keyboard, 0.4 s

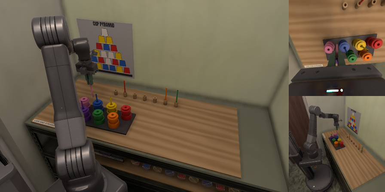R -316 618 959, 1 100 0, 95 -1 -32, 7. Base. Camera 826, 0 60 80, 100 1 0

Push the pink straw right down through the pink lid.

> a49 r3 s9
